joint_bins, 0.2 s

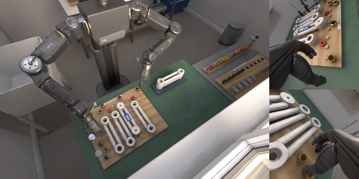R joints 76 65 -102 90 63 -32 32, 563 -355 853, -1 0 -100, 99 16 -1, 54, tips 12 6 104, 20 72 105, 5 72 105, -8 34 56, -17 32 50. L joints 62 46 -87 123 45 -54 30, 421 59 872, 1 4 -100, -61 79 3, 55, tips 13 -6 105, 20 -73 105, 6 -73 105, -8 -34 55, -18 -33 50. Torso joints 737. Base. Camera 854 -307 1642, -45 31 -84, 54 84 2

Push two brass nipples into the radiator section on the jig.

128 128 128 128 128 128 128 170 128 128 128 128 128 128 128 128 128 128 128 128 128 128 128 126 119 124 119 135 138 113 173 128 128 128 128 128 128 128 128 128 128 128 128 128 128 128 128 128 128 128
